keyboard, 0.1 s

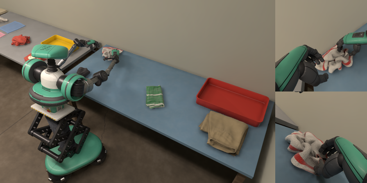R -278 1263 1893, -8 79 61, -7 -61 79, 42, tips 15 19 124, 21 77 125, 4 77 126, -13 78 121, -28 79 109. L -438 1152 1853, 31 92 24, -59 38 -71, 35, tips 15 -22 124, 21 -72 125, 4 -72 125, -12 -73 122, -27 -74 109. Base. Camera 1296, -2 68 73, 100 3 0

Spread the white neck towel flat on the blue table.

R> d2 s4 z7 thumb 1 -1 0
